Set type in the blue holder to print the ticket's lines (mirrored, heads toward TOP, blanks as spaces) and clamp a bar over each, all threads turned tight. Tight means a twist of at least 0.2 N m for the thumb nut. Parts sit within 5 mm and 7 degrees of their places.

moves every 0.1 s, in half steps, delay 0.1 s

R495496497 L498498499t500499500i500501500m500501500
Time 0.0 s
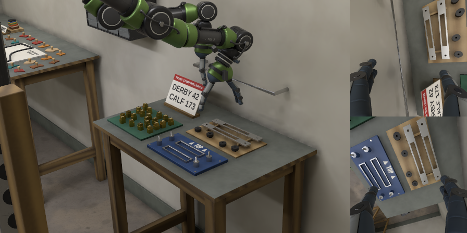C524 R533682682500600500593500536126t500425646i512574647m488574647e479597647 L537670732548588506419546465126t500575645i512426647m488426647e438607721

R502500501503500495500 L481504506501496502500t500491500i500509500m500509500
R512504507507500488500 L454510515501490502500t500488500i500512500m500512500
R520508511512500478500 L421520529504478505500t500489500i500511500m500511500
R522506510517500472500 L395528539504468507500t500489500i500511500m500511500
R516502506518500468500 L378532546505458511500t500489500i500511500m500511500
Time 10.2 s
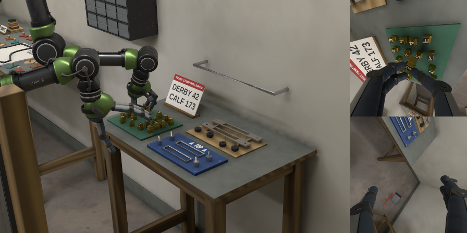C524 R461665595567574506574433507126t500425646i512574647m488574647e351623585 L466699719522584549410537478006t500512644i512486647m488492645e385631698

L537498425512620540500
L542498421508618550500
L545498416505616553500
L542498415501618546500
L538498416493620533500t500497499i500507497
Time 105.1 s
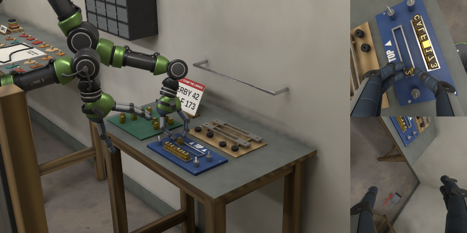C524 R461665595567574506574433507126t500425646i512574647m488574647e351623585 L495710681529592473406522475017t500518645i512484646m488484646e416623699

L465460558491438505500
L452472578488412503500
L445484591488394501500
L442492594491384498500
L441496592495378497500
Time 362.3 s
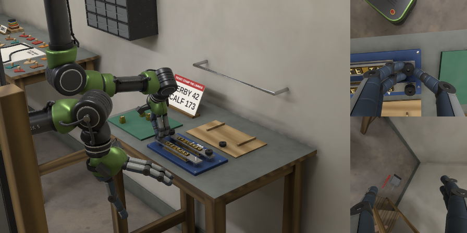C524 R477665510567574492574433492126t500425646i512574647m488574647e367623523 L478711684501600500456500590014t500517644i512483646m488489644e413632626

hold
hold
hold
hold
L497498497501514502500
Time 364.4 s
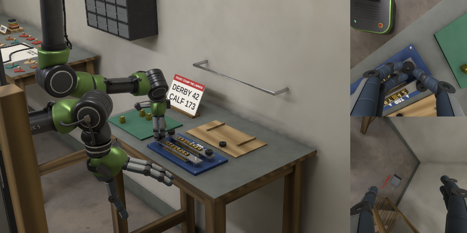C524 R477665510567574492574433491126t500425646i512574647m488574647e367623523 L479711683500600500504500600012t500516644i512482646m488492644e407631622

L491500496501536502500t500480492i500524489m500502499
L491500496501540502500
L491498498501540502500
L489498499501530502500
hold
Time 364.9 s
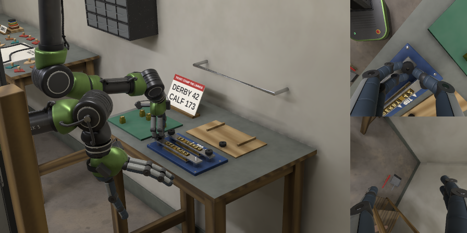C524 R477665510567574492574433491126t500425646i512574647m488574647e367623523 L479711683501600500529499596011t500515644i512481646m488494643e404631620

L489500499i500526488m500499500
hold
hold
L498498499500500500500
hold
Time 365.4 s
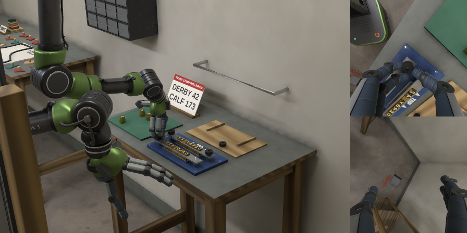C524 R477665510567574492574433491126t500425646i512574647m488574647e367623523 L479710683501600501533499594010t500515644i512480646m488494643e404630620

hold
L496498499
L498498499500500500500
Li500528487
hold
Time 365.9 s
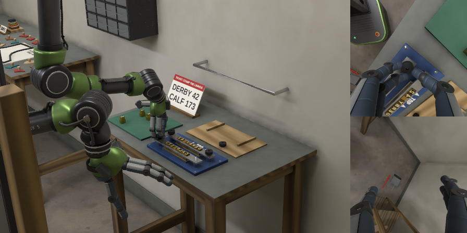C524 R477665510567574492574433491126t500425646i512574647m488574647e367623523 L479710683501600501531499595010t500515644i512480646m488494643e404631620

hold
Lt500483492i500524490
Lt500492497i500513495
Lt500501500i500500501
Lt500502500i500499500m500498500
Lt500503500i500498500m500497500
Lt500503500i500497500m500495501
L498500501t500506500i500494500m500486502
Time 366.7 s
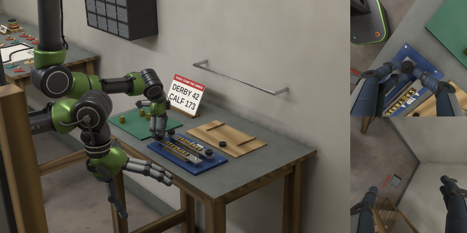C524 R477665510567574492574433491126t500425646i512574647m488574647e367623523 L479710683501600501532499595015t500517644i512478647m488493643e404631620

Lt500506501i500496500m500482503
Lt500505501i500499500m500481503
Lt500503501i500502500m500490502
Li500502500m500498501
Lm500502500
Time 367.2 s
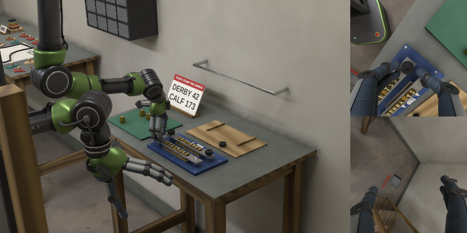C524 R476665510567574492574433491126t500425646i512574647m488574647e367623523 L479710683501600501532499595033t500524645i512474647m488473646e404631620

Lt500501500
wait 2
L498478499
L497460497500492500500
L511454495500468500500
L529460494500440500500
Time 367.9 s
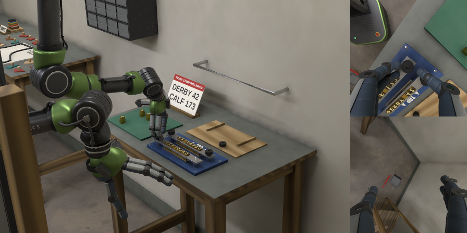C524 R476665510567574492574433491126t500425646i512574647m488574647e367623523 L479707683501600501530499595033t500526645i512476646m488475647e403630620

L550472494500410500500
L563482494500390500500
L567488495500376500500
L567492495500370500500
L563494494500366500500
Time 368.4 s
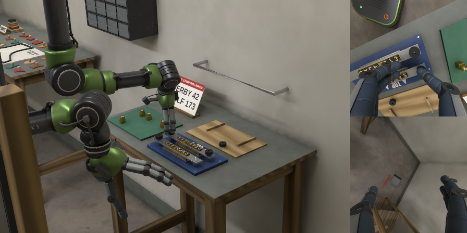C524 R476665510567574492574433491126t500425646i512574647m488574647e367623523 L487703682501600500475500597033t500526645i512476646m488475647e415632628

L560494493500366500500
L556494492500370492500
L552496491501372481500
L546498493499374469500
L541498492500374463500
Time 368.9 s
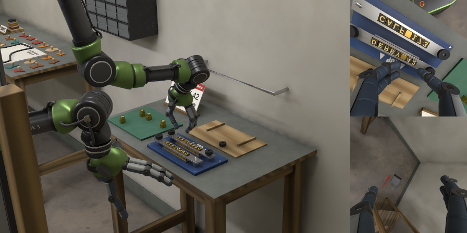C524 R477665510567574492574433491126t500425646i512574647m488574647e367623523 L501703680507600503406505534033t500526645i512476646m488475647e437629638

L540498493496374466500
L540498493490372474500
L544498496484370488500
L549498496478370502500
L554496499470376519500
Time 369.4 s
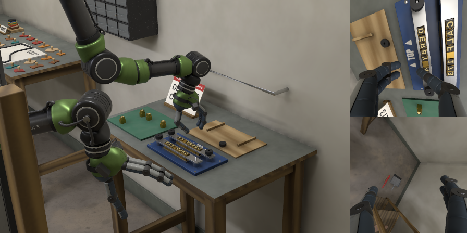C524 R476665510567574492574433491126t500425646i512574647m488574647e367623523 L509703679520597511412523459033t500526645i512476646m488475647e439628640

L556496500467380528500
L558496498469378523500
L555496497481374514500
L554498493489370505500
L555500490496368501500
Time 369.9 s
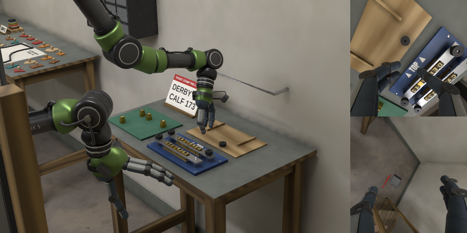C524 R477665510567574492574433491126t500425646i512574647m488574647e367623523 L520703679501600502472502404033t500526645i512476646m488475647e454620652

L557504490498366499500
L557512490499368498500
L548528492499372498500
L534544494499384498500
L518548497501408496500
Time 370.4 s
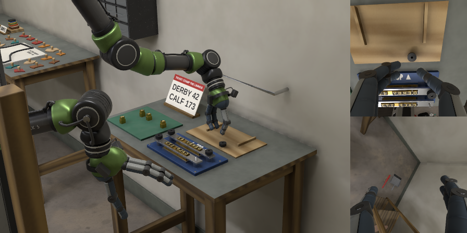C524 R476665510567574492574433491126t500425646i512574647m488574647e367623523 L531705678499600500557501418033t500526645i512476646m488475647e452622650

L506542498501436498500
L499528498503462497500
hold
hold
hold
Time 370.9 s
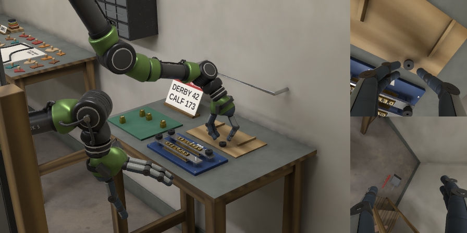C524 R476665510567574492574433491126t500425646i512574647m488574647e367623523 L534712677500600500587500451033t500526645i512476646m488475647e449624647

hold
hold
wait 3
L498508501
L498520501500498500500
L500530500
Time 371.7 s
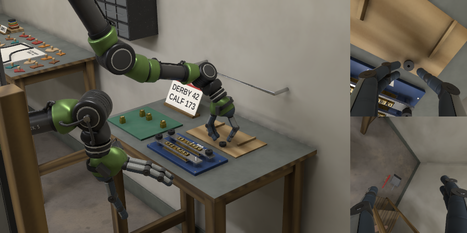C524 R477665510567574492574433491126t500425646i512574647m488574647e367623523 L534713677500600500587500451033t500526645i512476646m488475647e449624647

L499532498t500496500i500504500m500504500
L500524500t500495500i500505500m500505500
L498516499t500495500i500505500m500505500
Lt500495500i500505500m500505500
L498502499t500495500i500505500m500505500
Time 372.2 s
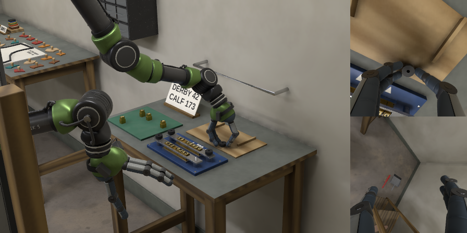C524 R477665510567574492574433491126t500425646i512574647m488574647e367623523 L534718678500600500588500452024t500521645i512480647m488480647e452622648

Lt500495500i500505500m500505500
Lt500501500i500500499m500502500
Lt500497499i500502499m500502499
Lt500493497i500505498m500504498
L498494499t500490496i500507498m500506497
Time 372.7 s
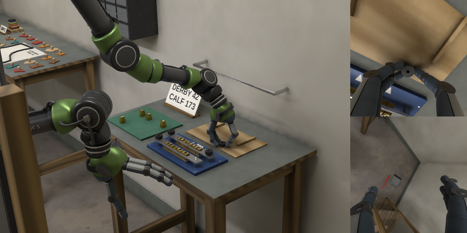C524 R477665510567574492574433491126t500425646i512574647m488574647e367623523 L534719678500600500588500452019t500518645i512482646m488483647e452622648

L498472499500498500500t500493497i500506498m500505498
L495444497500494500500
L490416488500486500500t500494498
L479402471500478500500
L458418441500468500500t500493498i500507498m500506498
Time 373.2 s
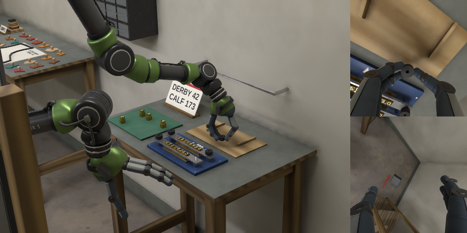C524 R477665510567574492574433491126t500425646i512574647m488574647e367623523 L534710677500600500590500456017t500517645i512483646m488483646e448624646

L440444413500464500500
L427468392500460500500
L421482383499458498500
L420488380499460498500
L421492383499464498500
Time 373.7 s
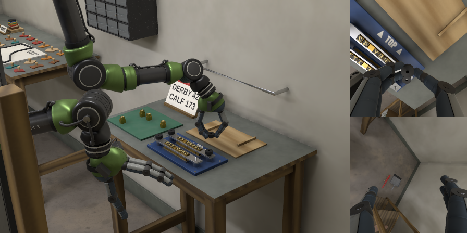C524 R477665510567574492574433491126t500425646i512574647m488574647e367623523 L522701659500600501598500479017t500517645i512483646m488483646e428631633

L430492395500470500500
L442494415498478501500
L461496443498486501500
hold
hold
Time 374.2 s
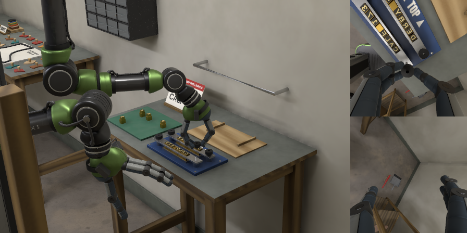C524 R476665510567574492574433491126t500425646i512574647m488574647e367623523 L510700641500600500600500497017t500517645i512483646m488483646e409631627

hold
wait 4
L498500501
hold
hold
hold
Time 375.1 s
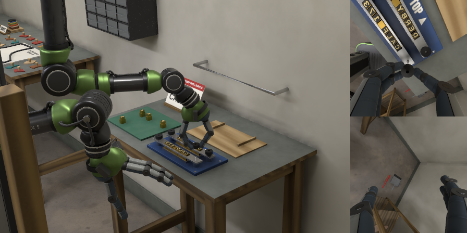C524 R476665510567574492574433491126t500425646i512574647m488574647e367623523 L510700641500600500600500497017t500517645i512483646m488483646e408631627

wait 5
L498502501
L498506501
L498510499
L498512499
L499512498
L499514498
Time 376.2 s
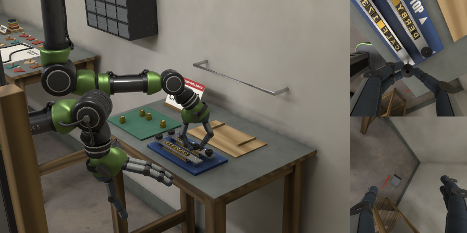C524 R476665510567574492574433491126t500425646i512574647m488574647e367623523 L510702641500600500600500497017t500517645i512483646m488483646e408631627

L498514501
L498514501
L498514501
L500514500
L498514499
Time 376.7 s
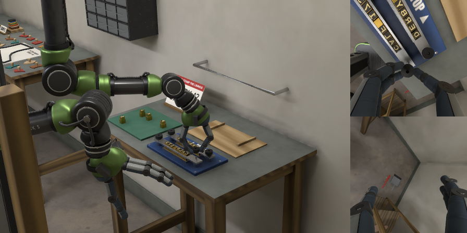C524 R476665510567574492574433491126t500425646i512574647m488574647e367623523 L510705641500600500600500497017t500517645i512483646m488483646e409631627

L500512500
L500512500
L500512500
L498514499
L498514499
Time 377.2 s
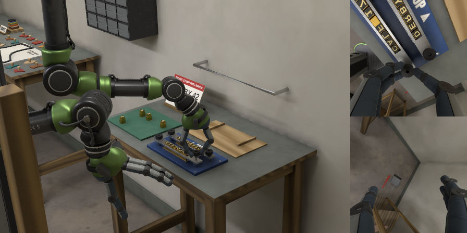C524 R476665510567574492574433491126t500425646i512574647m488574647e367623523 L510707641500600500600500497017t500517645i512483646m488483646e410631627

L498514501
L498514501
L498512501
hold
hold
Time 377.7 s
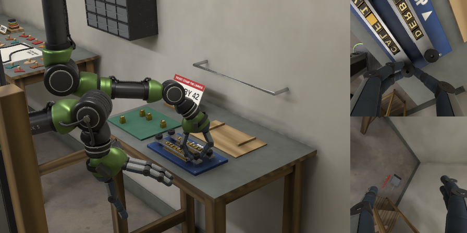C524 R476665510567574492574433491126t500425646i512574647m488574647e367623523 L510710641500600500600500497017t500518645i512483646m488484646e410631627

hold
L496500499500534500500t500491497i500508497m500506498
L496498499500566500500t500485494i500513495m500511496
L496498499500602500500t500483493i500514495m500512496
L496498499499626498500
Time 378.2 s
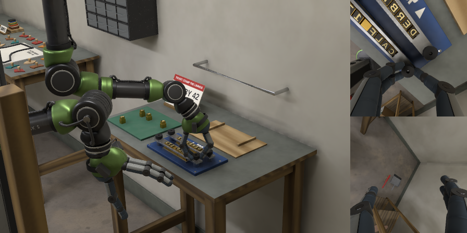C524 R477665510567574492574433491126t500425646i512574647m488574647e367623523 L510710641499600500598501478016t500518645i512484646m488485645e411631627

L496498499498646499500
L498498499498656499500m500510496
L498498499498662499500i500512496m500509497
L498498499496664499500
L498498501496664501500t500485494
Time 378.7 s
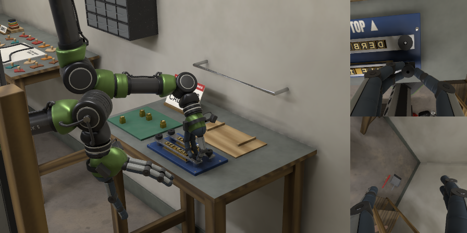C524 R476665510567574492574433491126t500425646i512574647m488574647e367623523 L509710641500600502536502407016t500517645i512484646m488485646e422631630

L498498501496662501500
L498498501501660498500
L498498499507658490500
L496498499512658484500
L496498499515658481500
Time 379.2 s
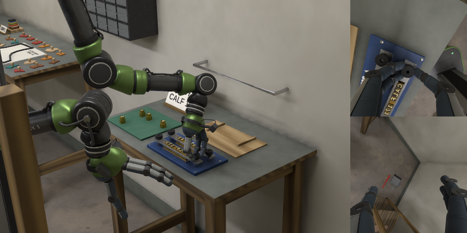C524 R477665510567574492574433491126t500425646i512574647m488574647e367623523 L509710641505600502435505424016t500517645i512484646m488485646e437629634

L498498499515660487500
L499498498512660499500t500486495i500511495m500509497
L502498499512660513500t500487495i500512495
L504496499509658524500m500510496
L505498496510658526500
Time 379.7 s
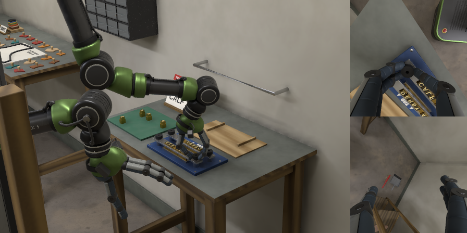C524 R476665510567574492574433492126t500425646i512574647m488574647e367623523 L509710641511599500403511520016t500517644i512484646m488484646e437629630

L503498497509660518500
L501498496507662510500t500485494
L499498496505664503500t500482493i500512495m500510496
L497498497502664501500t500480492i500512495
L497498497502664499500m500510496
